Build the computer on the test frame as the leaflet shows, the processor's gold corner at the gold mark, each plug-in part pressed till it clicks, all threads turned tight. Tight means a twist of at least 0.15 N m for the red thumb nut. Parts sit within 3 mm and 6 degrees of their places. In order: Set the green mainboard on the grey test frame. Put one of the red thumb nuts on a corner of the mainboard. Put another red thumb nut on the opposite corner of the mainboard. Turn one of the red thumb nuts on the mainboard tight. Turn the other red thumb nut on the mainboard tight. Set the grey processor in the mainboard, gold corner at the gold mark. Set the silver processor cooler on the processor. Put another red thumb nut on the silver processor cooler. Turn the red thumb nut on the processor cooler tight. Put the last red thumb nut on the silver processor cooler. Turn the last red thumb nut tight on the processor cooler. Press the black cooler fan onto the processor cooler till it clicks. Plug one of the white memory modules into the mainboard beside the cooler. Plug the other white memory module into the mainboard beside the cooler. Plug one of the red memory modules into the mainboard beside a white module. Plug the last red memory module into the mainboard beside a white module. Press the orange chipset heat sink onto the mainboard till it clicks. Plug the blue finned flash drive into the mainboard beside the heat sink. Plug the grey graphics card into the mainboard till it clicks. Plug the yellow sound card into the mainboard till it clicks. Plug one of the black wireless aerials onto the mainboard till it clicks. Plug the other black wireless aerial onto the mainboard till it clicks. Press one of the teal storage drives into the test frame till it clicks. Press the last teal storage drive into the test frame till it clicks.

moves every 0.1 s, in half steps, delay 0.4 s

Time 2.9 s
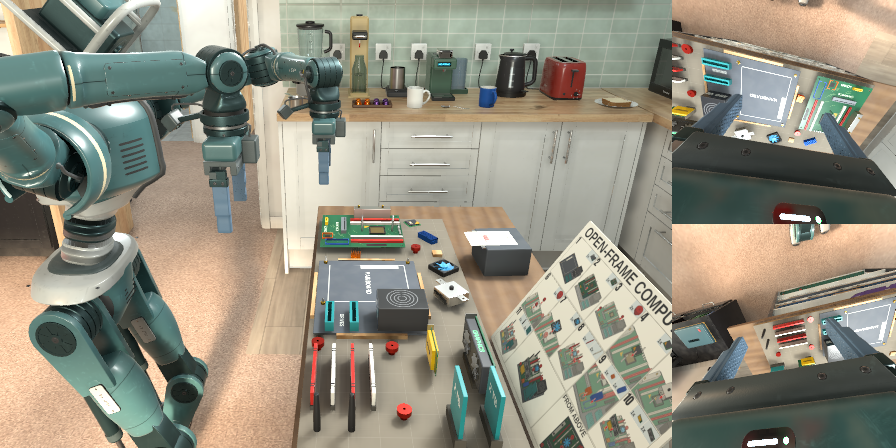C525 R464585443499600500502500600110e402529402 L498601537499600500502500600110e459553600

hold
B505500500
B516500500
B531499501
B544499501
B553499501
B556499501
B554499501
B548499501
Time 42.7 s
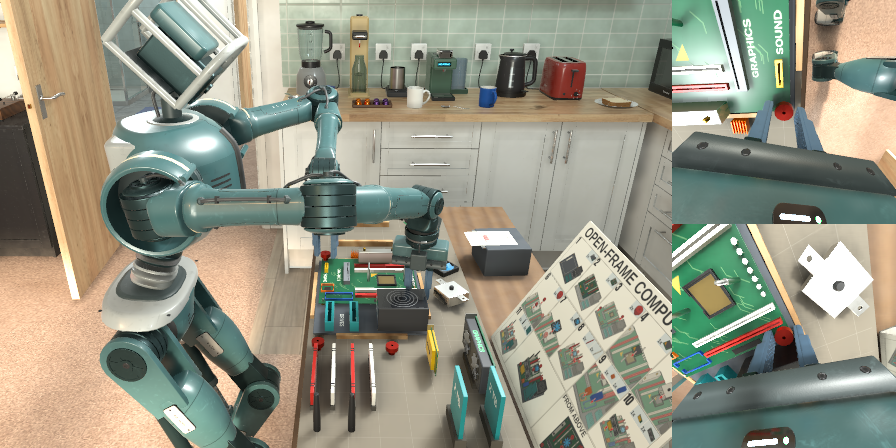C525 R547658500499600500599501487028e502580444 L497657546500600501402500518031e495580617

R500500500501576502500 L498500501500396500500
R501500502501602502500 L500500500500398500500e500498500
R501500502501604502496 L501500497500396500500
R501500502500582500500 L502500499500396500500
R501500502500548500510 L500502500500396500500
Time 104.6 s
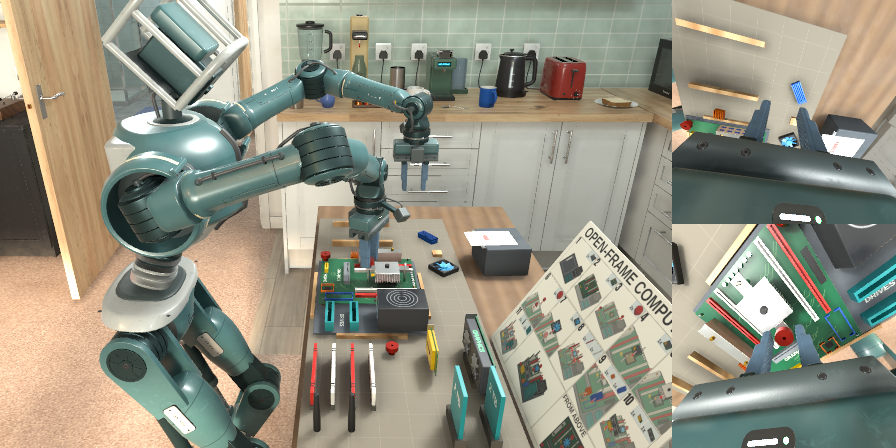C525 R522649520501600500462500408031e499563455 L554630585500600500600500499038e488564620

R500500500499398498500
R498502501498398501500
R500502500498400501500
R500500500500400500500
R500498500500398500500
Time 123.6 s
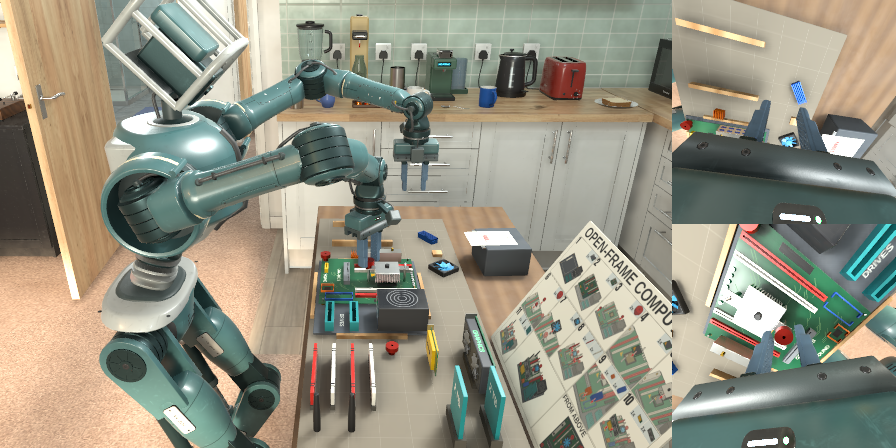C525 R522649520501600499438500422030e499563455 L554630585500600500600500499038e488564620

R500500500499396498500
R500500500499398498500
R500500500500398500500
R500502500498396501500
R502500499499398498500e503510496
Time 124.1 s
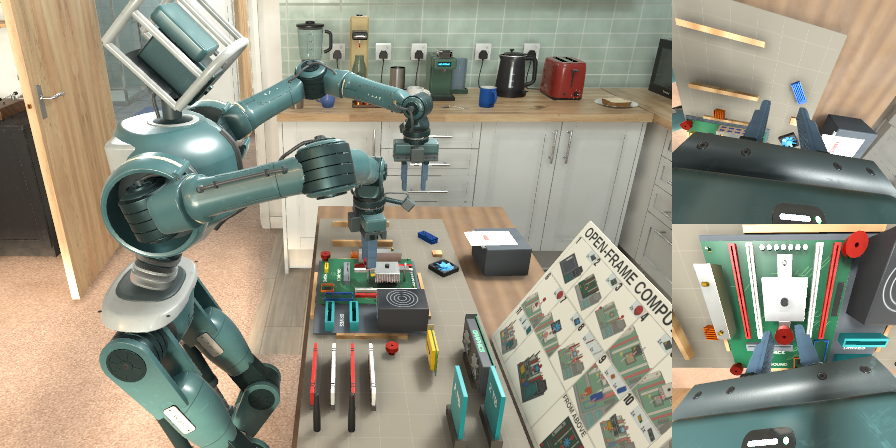C525 R522649520501600500531500405030e501568452 L554630586500600500600500499038e488564620

R500500500499398498500
R498500501500398500500
R500500500500396500500
R500500500499398498500
R500502500499398498500
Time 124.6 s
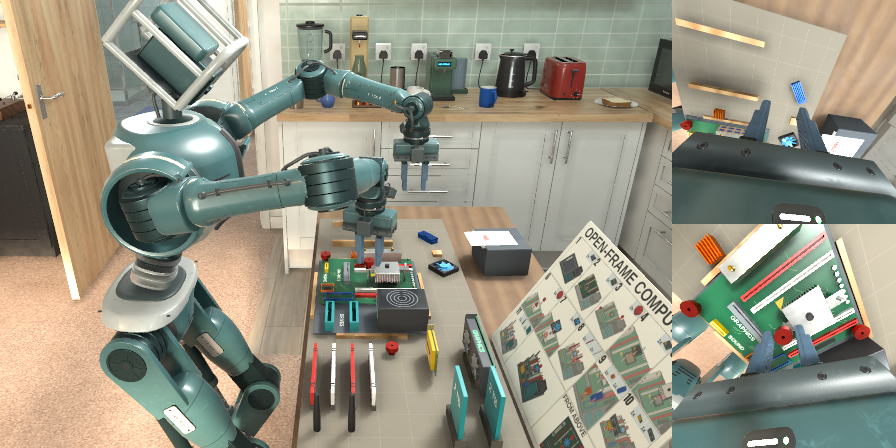C525 R522649520501600501596500473030e502573450 L554630586500600500600500499038e488564620

R500500500500396500500e501504502
R499500498498396501500
R499500498499396498500
R500500500500396500500
R500500500500398500500
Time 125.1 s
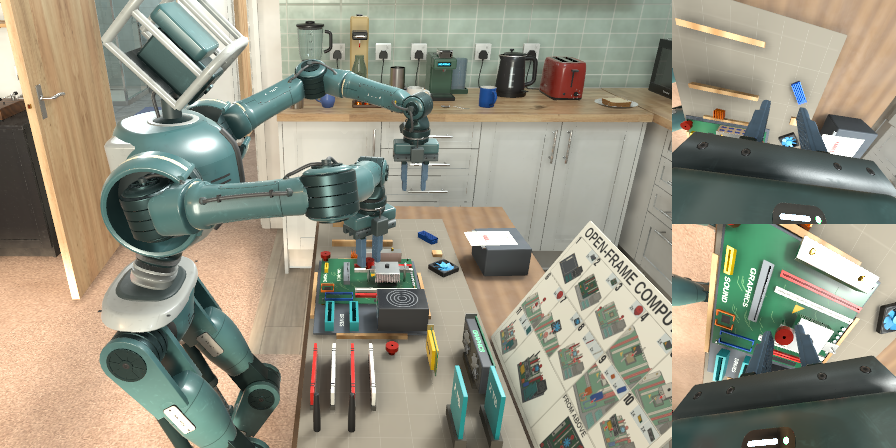C525 R522649521499600501575500566030e502577449 L554630586500600500600500499038e488564620

R500500500499398498500
R500500500499396498500
R500500500499400498500
R500500500500414500500e500500500
R500500500498438501489
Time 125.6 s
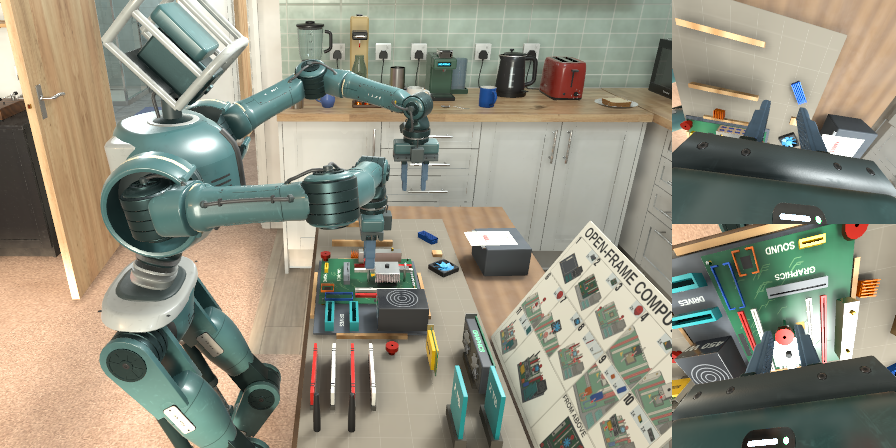C525 R522649520499600500487500599030e503579449 L554630586500600500600500499038e488564620

R500500500500488500500
R500500500500542500500
R500500500500578500500
R500500500500596500500
R500500500501600502496
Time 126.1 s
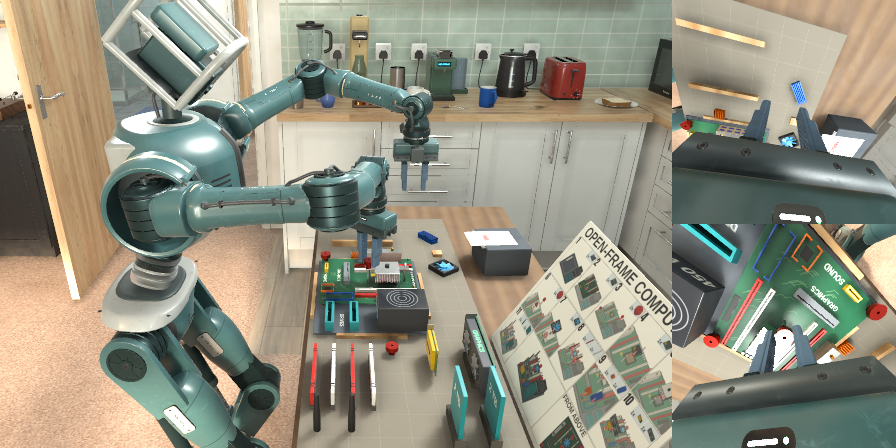C525 R522649520499600499423500564023e503581449 L554630586500600500600500499038e488564620

R502500499501602502500e498488501
R502500499500604500500
R502500499500604500500
R502500499500604500500
R502500499500602500500
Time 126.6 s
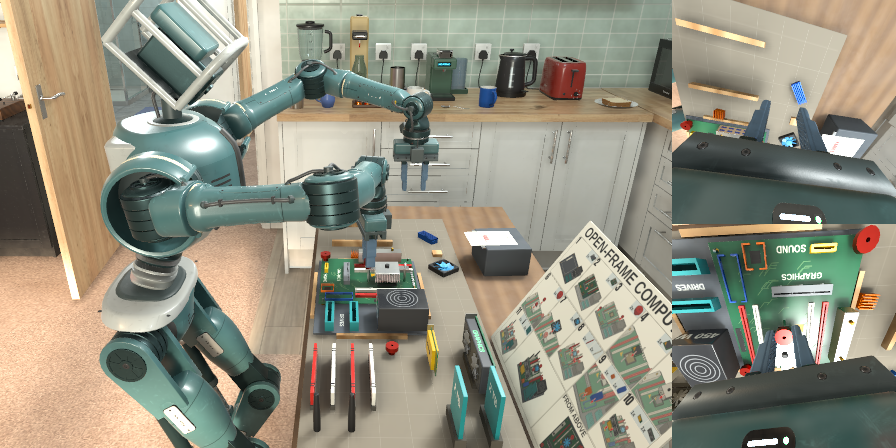C525 R522649521499600500492500600023e503580449 L554630586500600500600500499038e488564620

R502500499502602499500
R501500497502602499500e497484499
R501500497501604502500
R501500497500604500500
R501500497500604500500
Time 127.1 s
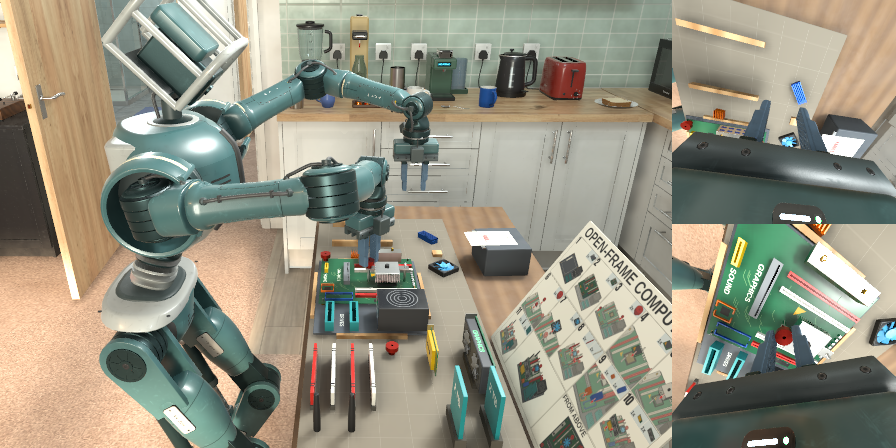C525 R522649521499600501579500562022e502577449 L554630586500600500600500499038e488564620

R501500497501604502500e497482506
R499500498501602502500
R499500498501604502500
R499500498501604502500
R499500498501602502500
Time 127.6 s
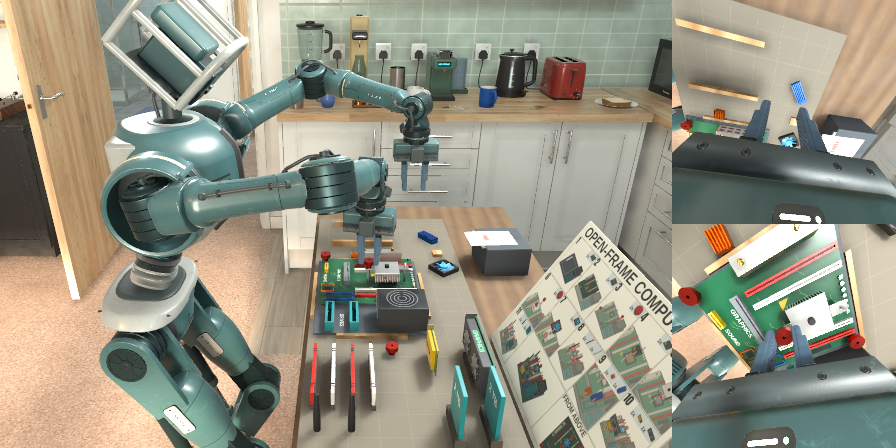C525 R522649521501600501595500468023e502574450 L554630586500600500600500499038e488564620

R499500498501602502500
R499500498501604502500
R499500498501604502500e495478512
R500498500501604502500
R498498501501604502500
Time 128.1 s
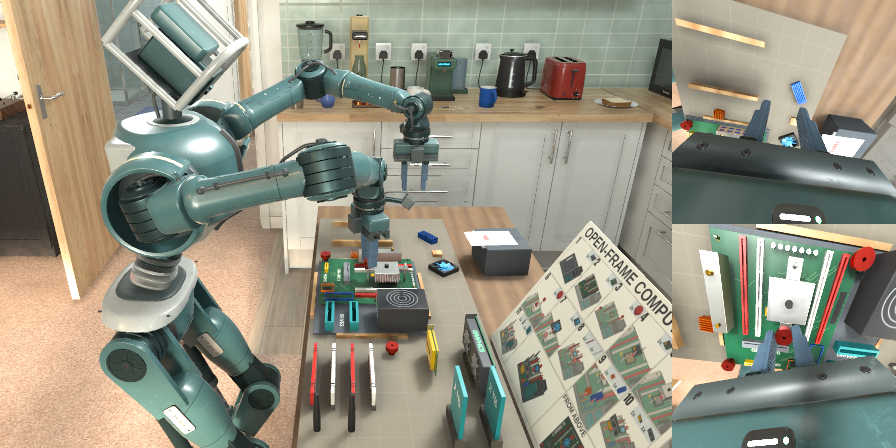C525 R522649521502600500526500404023e501569452 L554630586500600500600500499038e488564620

R498498501501604502500
R498498501501602502500
R498498501503600501500
R498498501502586499500
R498498501500566500500
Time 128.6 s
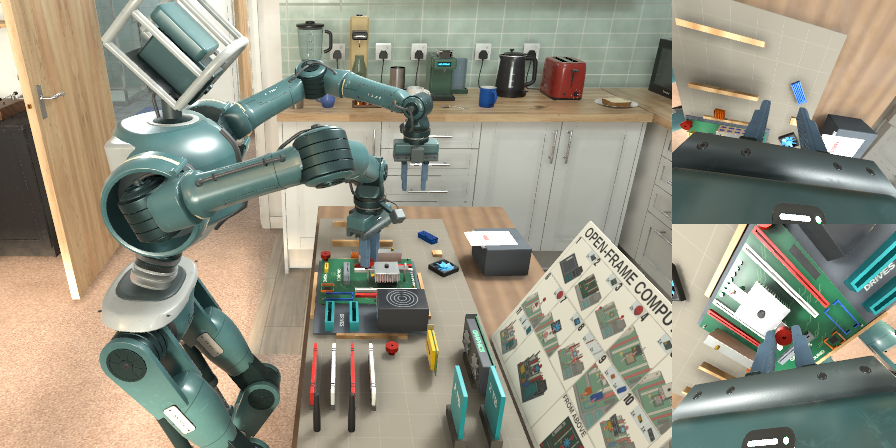C525 R522649520501600499434500425022e500564455 L554630585500600500600500499038e488564620

R501498502501538502500
hold
hold
R501498502500472500510
R501498502500444500508
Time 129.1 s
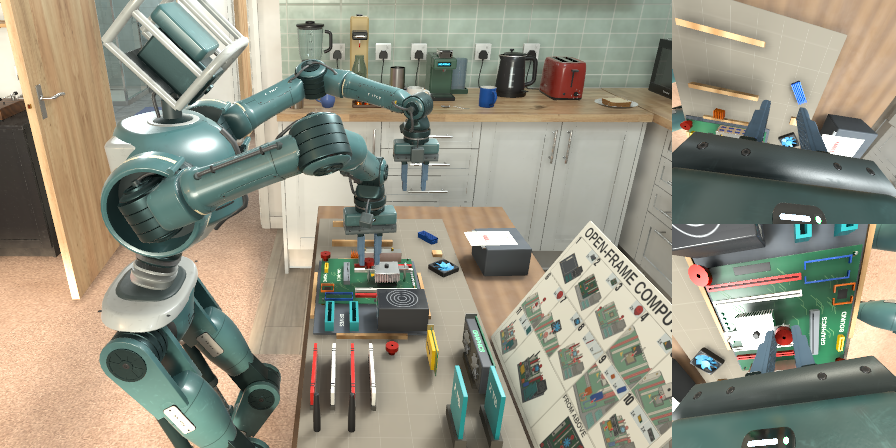C525 R522649520500600498400500493022e498560458 L554630585500600500600500499038e488564620

R500500500500420500500e504512491
R499502498499404498500
R499500498499398498500
R500500500500396500500
R500500500500396500500
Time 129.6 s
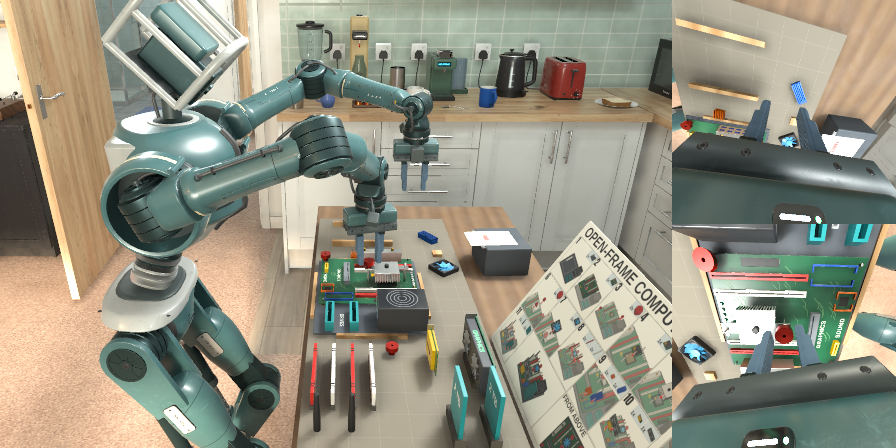C525 R522649521500600499405500468030e499561457 L554630586500600500600500499038e488564620

R500502500499396498500
R500500500499396498500
R500500500499396498500
R500500500499398498500e502512492
R500500500500396500500
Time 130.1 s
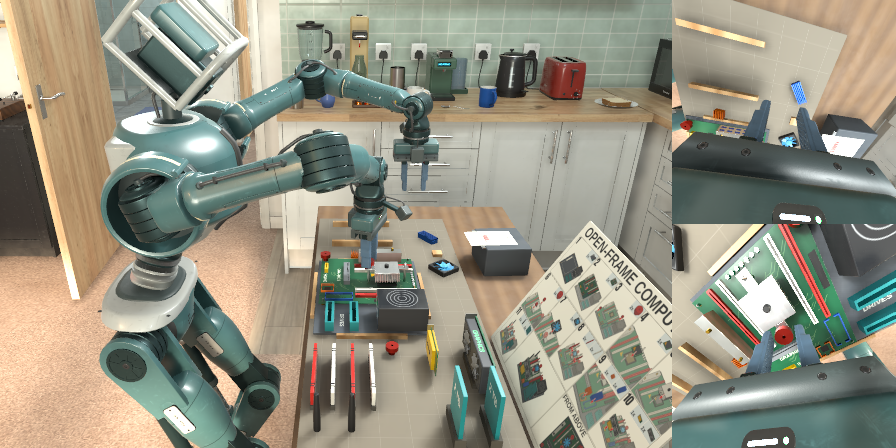C525 R522649520501600500473500404030e500566453 L554630586500600500600500499038e488564620

R500500500498396501500
R500502500499398498500
R500500500499396498500
R500500500500396500500e502508499
R500500500500398500500
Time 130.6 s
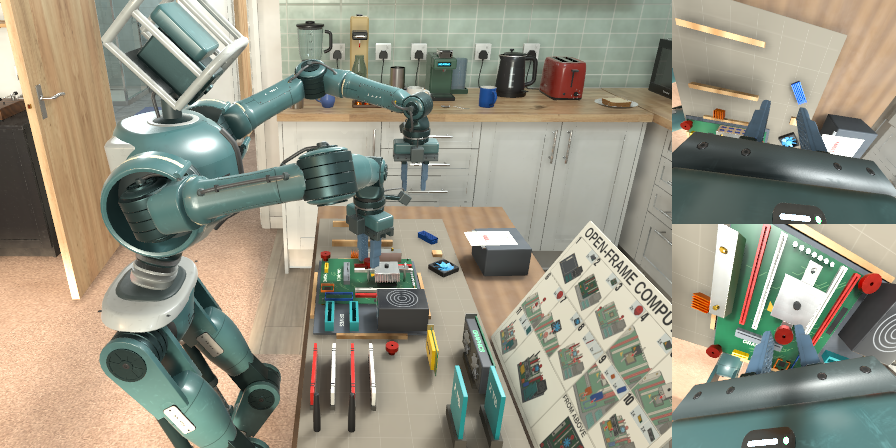C525 R522649520501600501566500425030e501571451 L554630586500600500600500499038e488564620

R500500500499396498500
R500500500499396498500
R500500500500398500500
R500500500500398500500
R499500498499398498500
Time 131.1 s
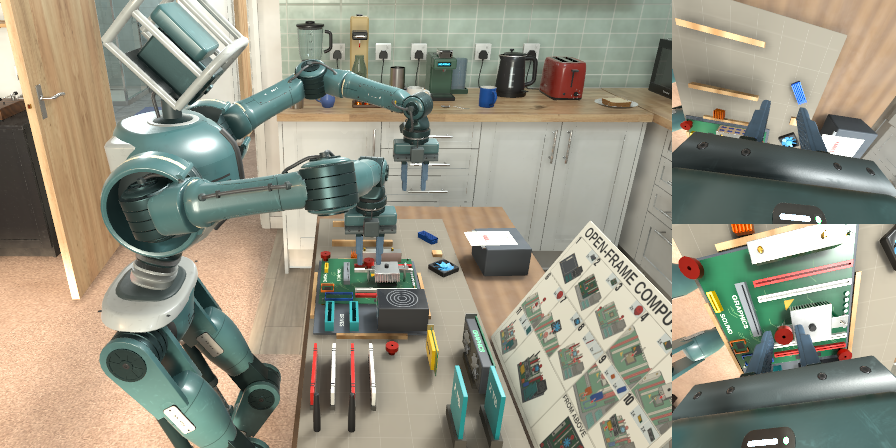C525 R522649521500600501599500514030e502574450 L554630586500600500600500499038e488564620

R499502498499396498500
R500500500498396501500e501506502
R500500500498396501500
R500500500499398498500
R500500500499398498500
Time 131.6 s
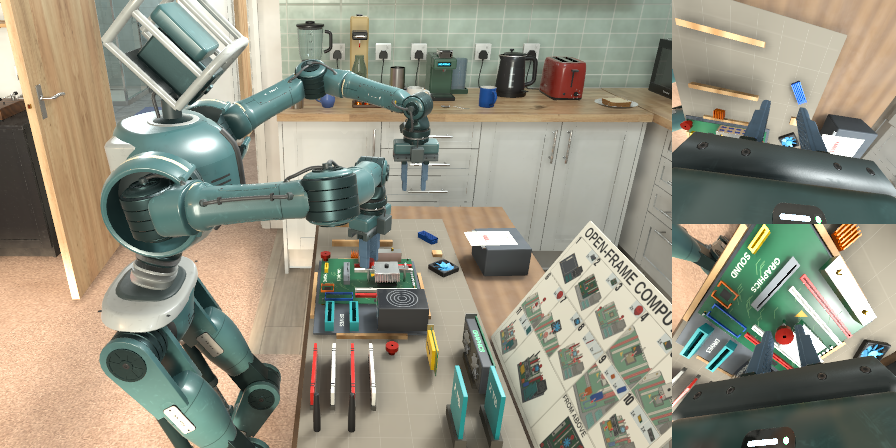C525 R522649520499600501544500590030e502578449 L554630586500600500600500499038e488564620

R500500500500400500500
R500500500500414500500e500500500
R500500500500440500489
R500500500500490500500
R500502500500540500500
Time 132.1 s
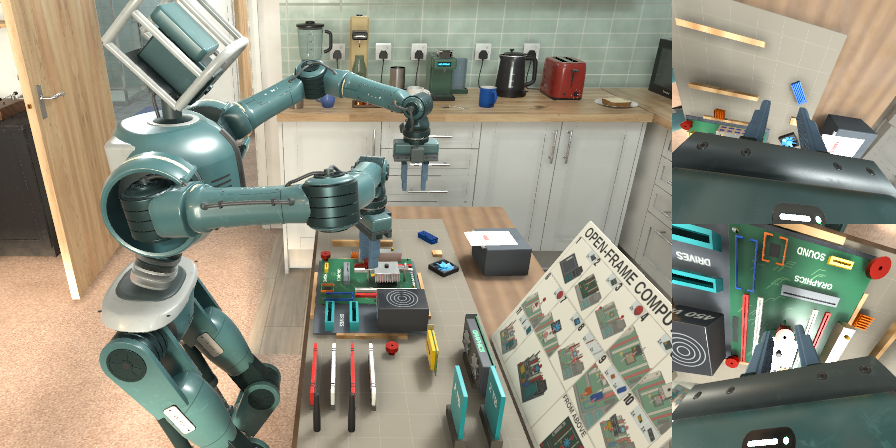C525 R522649520499600499449500586030e503581449 L554630585500600500600500499038e488564620

R500500500500576500500
R500500500500596500500
R500500500500602500496
R500500500501604502500e498488501
R502500499501602502500
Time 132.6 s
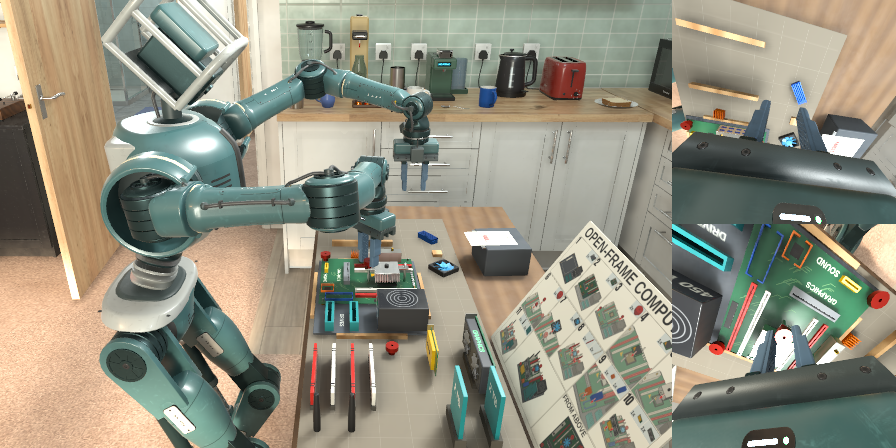C525 R522649520499600499439500579023e503581449 L554630586500600500600500499038e488564620

R502500499500604500500
R502500499500604500500
R502500499501604502500
R502500499500604500500
R501500497500604500500e497484499
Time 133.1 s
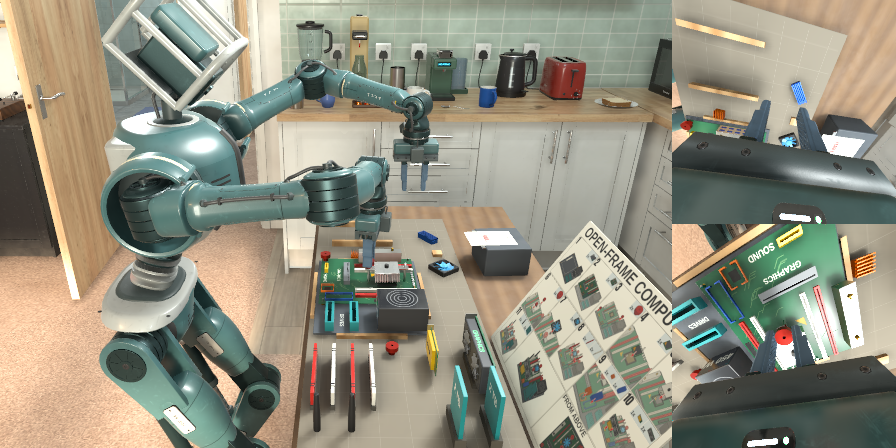C525 R522649521499600500531500595022e502579449 L554630586500600500600500499038e488564620

R501500497500604500500
R501500497500604500500
R501500497501604502500
R501500497501600502500e497480506
R499500498500576500500
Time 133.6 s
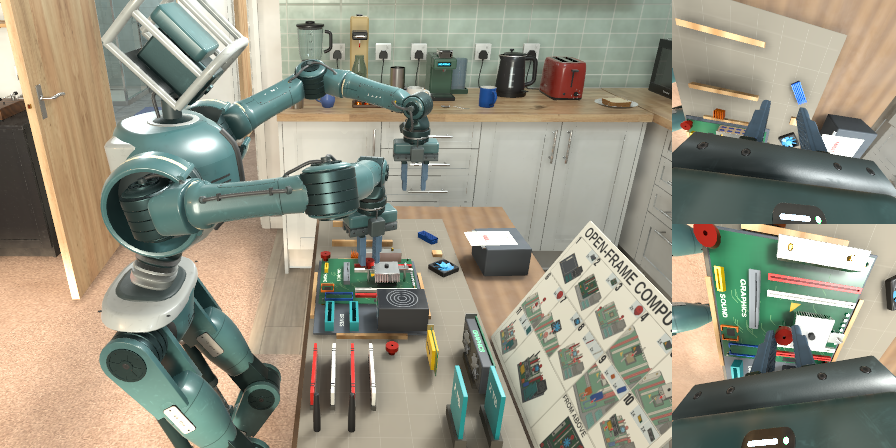C525 R522649521500600501596500526022e502576449 L554630586500600500600500499038e488564620

R499500498500550500500
R499500498500538500500
R499500498500536500500
R499500498499536503500
R499500498499536503500
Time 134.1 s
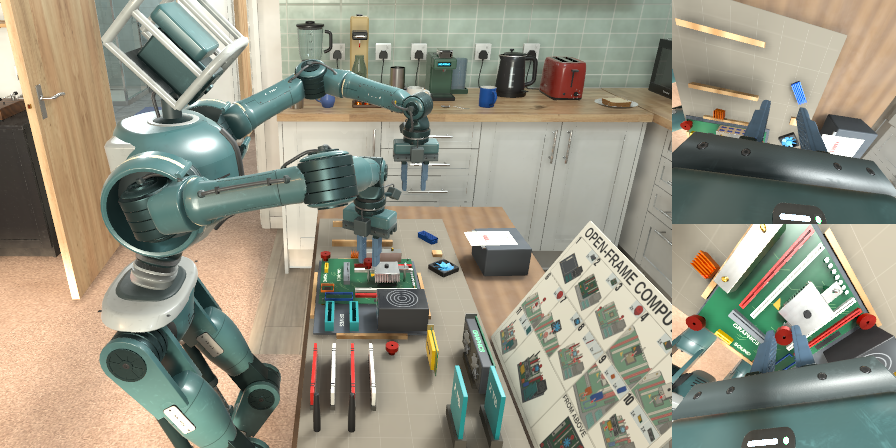C525 R522649521501600501585500447023e501572450 L554630586500600500600500499038e488564620

R499500498500536500500
R500500500500536500500
R500500500500536500500
R502500499500536500500
R502500499500536500500
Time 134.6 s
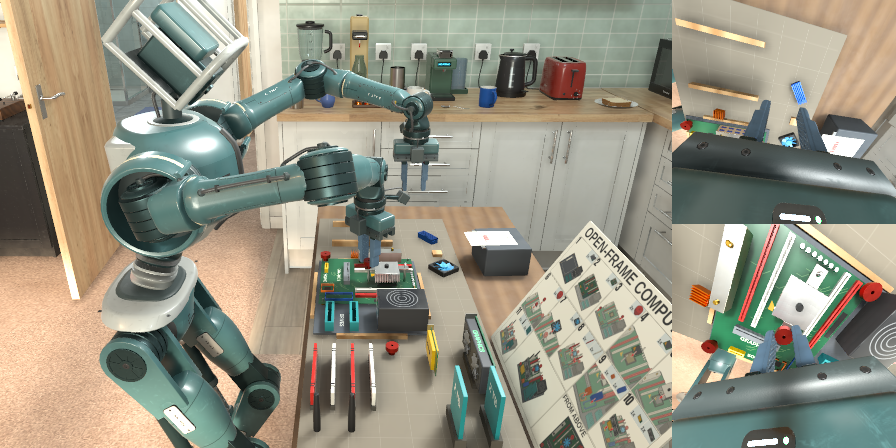C525 R522649520501600501563500422023e501571451 L554630586500600500600500499038e488564620

R502500499500542500500
R502500499500564500500
R500500500500586500500
R500500500500584500500
R500500500501566502500
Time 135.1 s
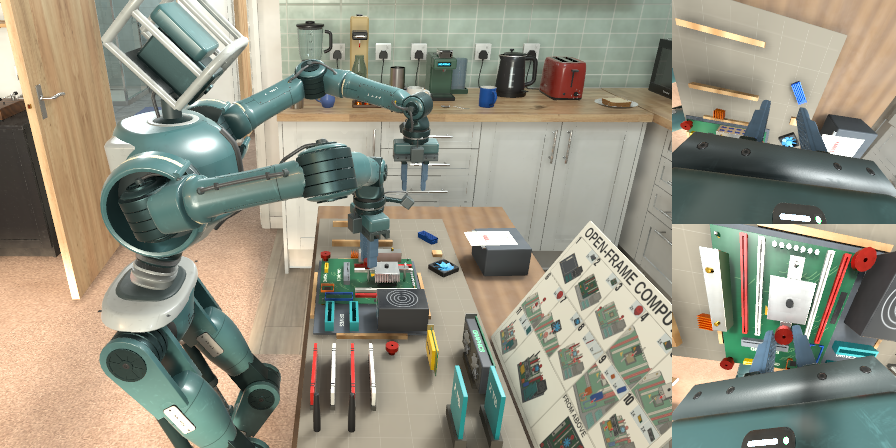C525 R522649520501600500533500406024e501570452 L554630586500600500600500499038e488564620

R500498500501538502500
R500498500500514500500
hold
R500498500500502500490
hold
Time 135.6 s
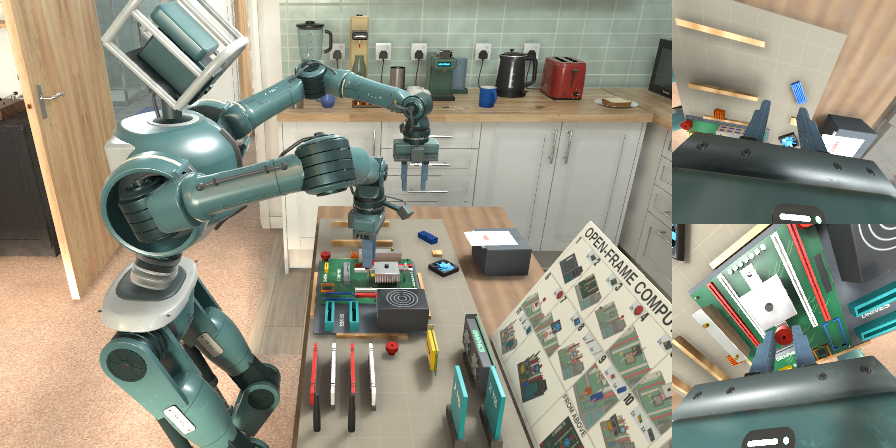C525 R522649520501600500469500405024e500567453 L554630586500600500600500499038e488564620

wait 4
R500498500500502500500
R500498500500514500500
R500498500500528500500e497488506
R500498500500534500500
R500500500500492500500
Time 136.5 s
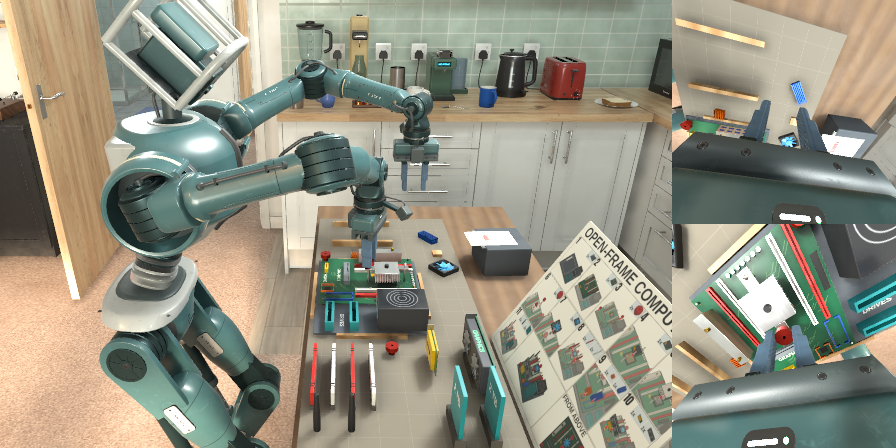C525 R522649520501600500466500406023e500567453 L554630586500600500600500499038e488564620

R500500500500478500500
hold
hold
hold
R500500500500500500510
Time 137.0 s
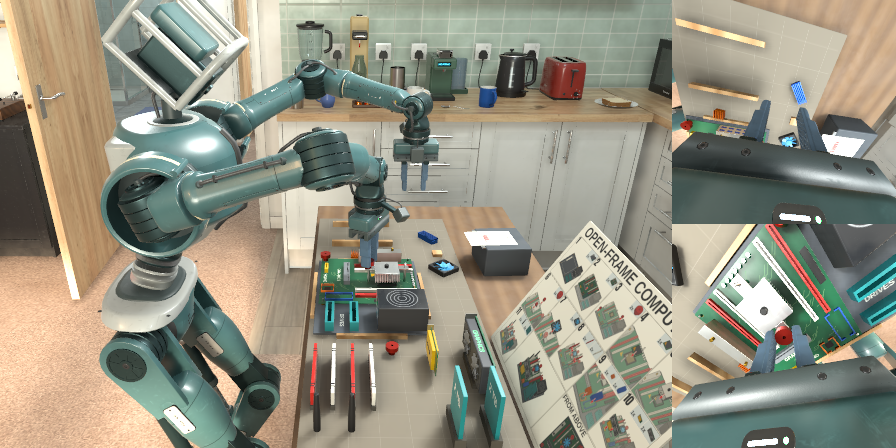C525 R522649520501600500457500410023e500566454 L554630586500600500600500499038e488564620

R500500500500500500509
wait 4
R500494500
R500474500
R501454490500496500500
R505450451500482500500
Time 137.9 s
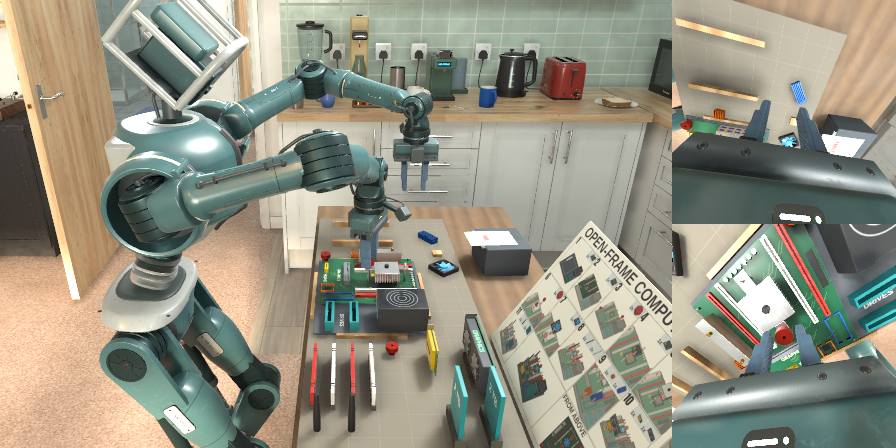C525 R522649520501600500460500408032e500566454 L554630586500600500600500499038e488564620

R512460414500470500506
R516482391500460500500
R516500384498452501500
R517510381498448501500
R516514384498448501500
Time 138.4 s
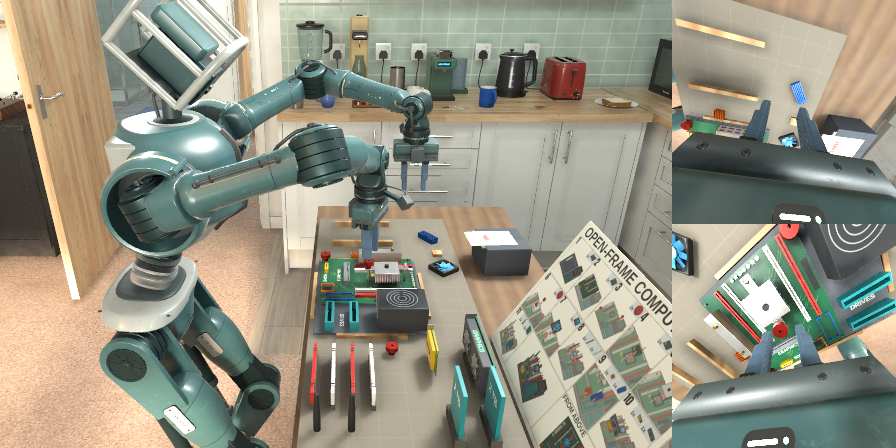C525 R523641516501600500466500406032e498562448 L554630586500600500600500499038e488564620

R515518389498450501500
R515522403498454501500
R514532417498462501500
R510540431498468501500e477520467
R507546451500474500500
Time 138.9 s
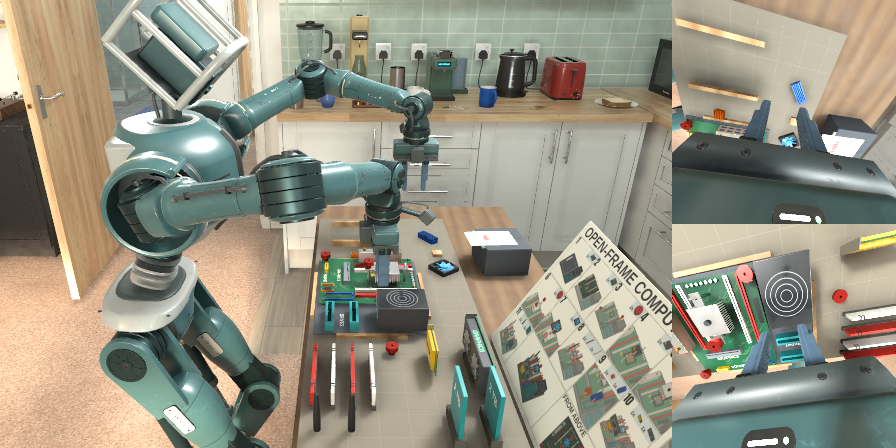C525 R527640484500600500510500400038e488566422 L554630586500600500600500499038e488564620

R506546469500482500500
R502542483498488501500
R502534492499492498500
R501524497
R500516500500498500500
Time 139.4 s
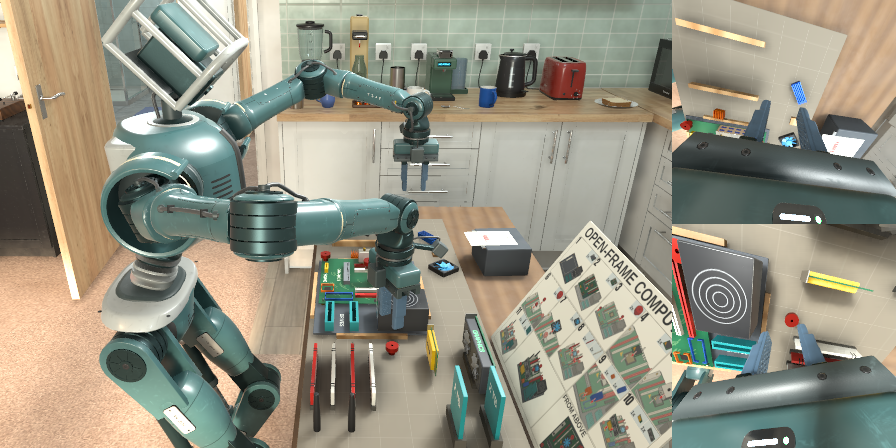C525 R530649463499600500543500410038e481573410 L554630586500600500600500499038e488564620

hold
R500502500
hold
hold
hold
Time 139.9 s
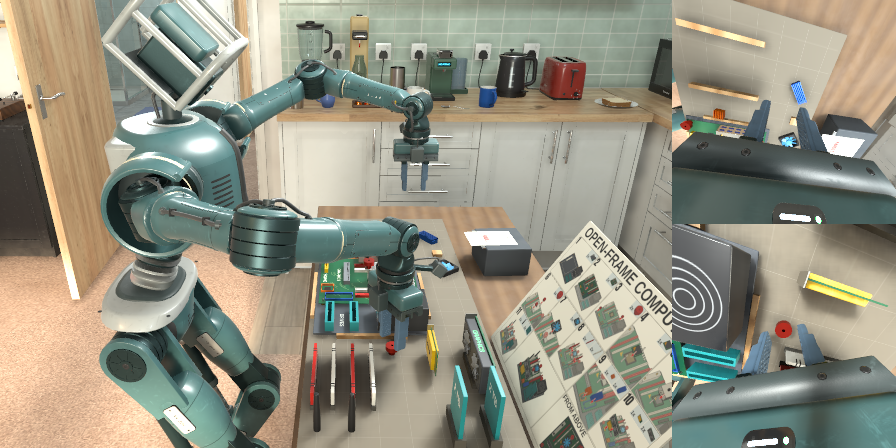C525 R530658461499600500549500413038e482577409 L554630585500600500600500499038e488564620

R498510501
R498520501
R500522500
R500516500
hold
R500502500
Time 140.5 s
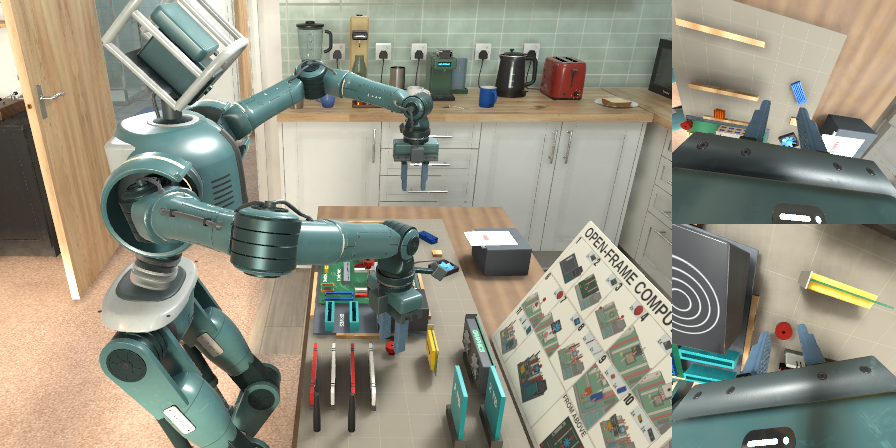C525 R530660461499600500550500413038e482578409 L554630586500600500600500499038e488564620

R500500500500500500462
hold
hold
hold
hold
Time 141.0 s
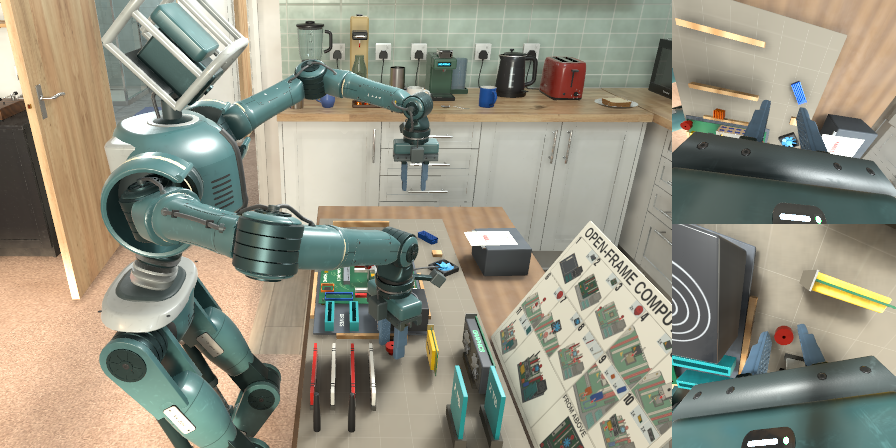C525 R530662461499600500550500413038e482579409 L554630586500600500600500499038e488564620

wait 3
R501474502500494500500
R503446510500486500500
R506420531500474500500
R509408554500462500500e517456532
R517418582500452500500
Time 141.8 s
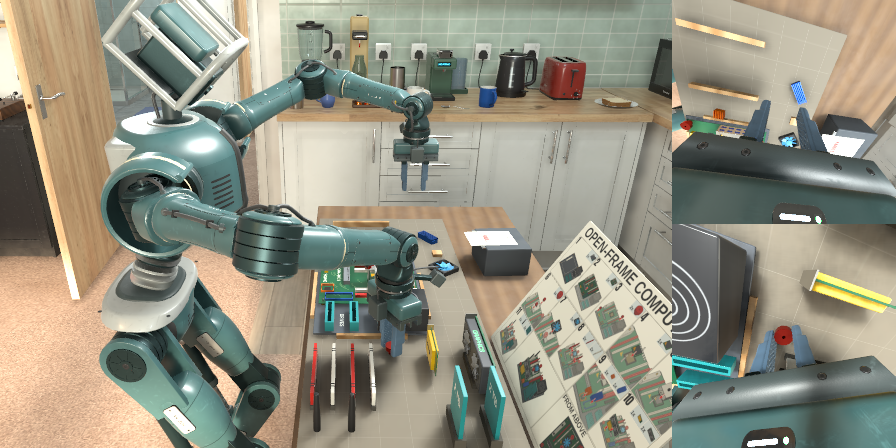C525 R530662461499600500550500413023e482579409 L554630586500600500600500499038e488564620

R520440603500444500500
R523462613500442500500
R522472616500442500500
R521478614500442500500
R522484607500448500500e533498594
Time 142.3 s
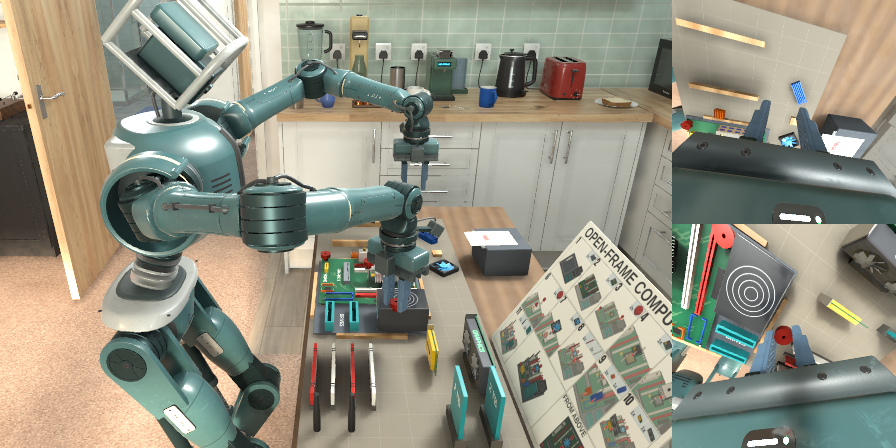C525 R532642472500600500573500431023e486571416 L554629585500600500600500499038e488564620

R519494594502458499500
R518504583502464499500
R513520566502472499500
R511532549500480500500
R507538530500484500500
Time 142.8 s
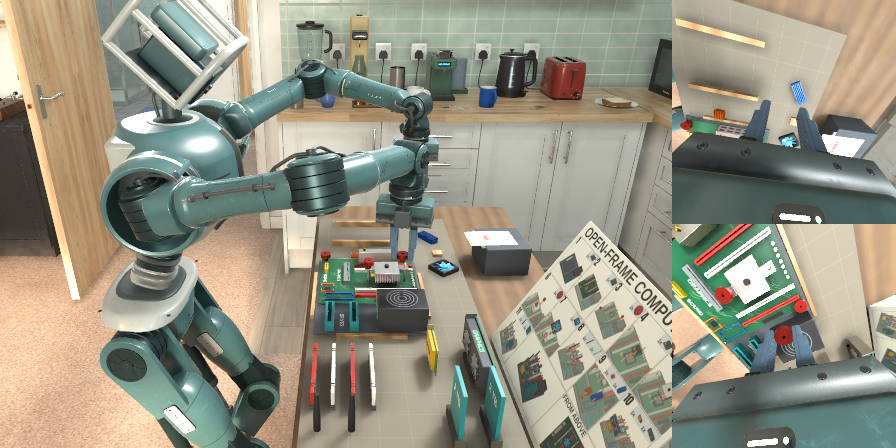C525 R539634503499600499598501479023e498569441 L554630586500600500600500499038e488564620

R503538514499490498500
R502528504501494497500
R500516500
R499508498
hold
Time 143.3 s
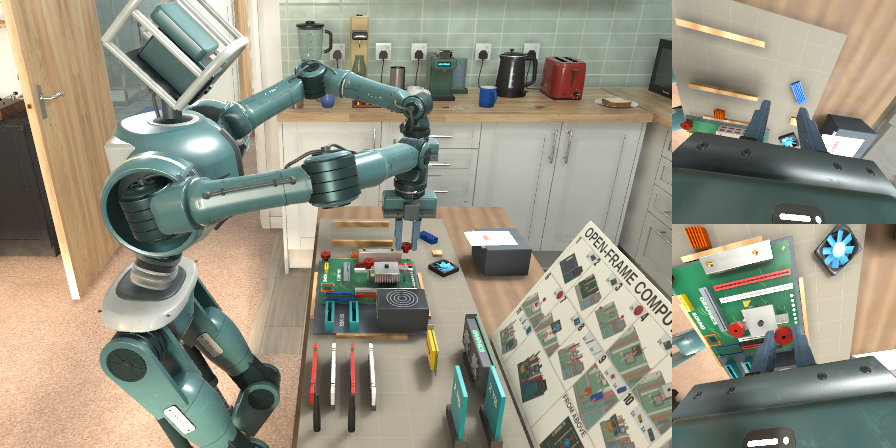C525 R542640520499600499600501504023e503575457 L554630586500600500600500499038e488564620

hold
R500500500
hold
hold
hold
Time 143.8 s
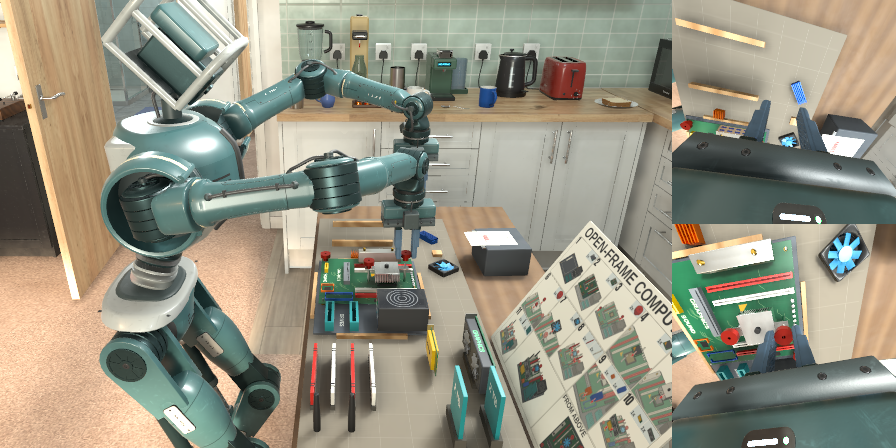C525 R542645520500600499600500507023e503577457 L554630586500600500600500499038e488564620

R500502500
R500506500501500502500
R500508500
R502510499
R502510499
R500510500
R500510500
R500512500
R500512500
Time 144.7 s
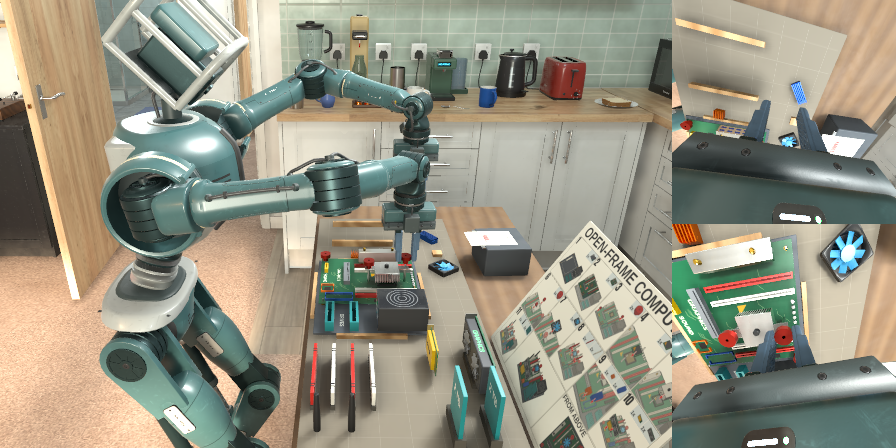C525 R542647520499600500600501507023e503578457 L554630586500600500600500499038e488564620

R500500500
hold
hold
hold
hold
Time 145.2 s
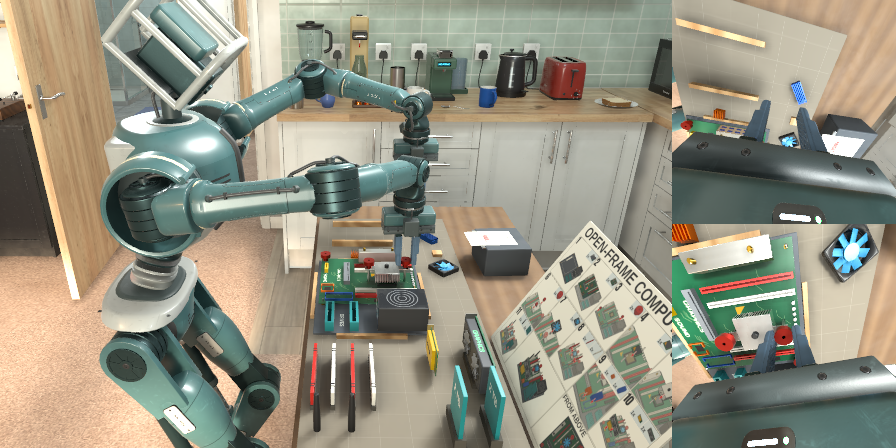C525 R542649520499600500600501507023e504579457 L554630585500600500600500499038e488564620

hold
R500500500500496500510
R500500500500476500508
R500500500500452500500
R500500500500430500500
R500500500499414498500
R500500500499408498500
R500500500500404500500
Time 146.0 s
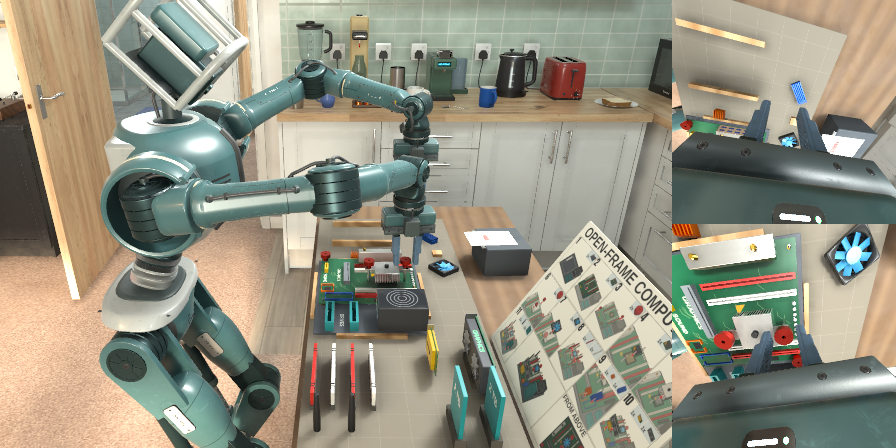C525 R542649520499600500598501520031e504580457 L554630586500600500600500499038e488564620

R500500500500404500500
R500500500499406498500
R500500500499406498500
R500500500498406501500
R500500500498404501500e499498503
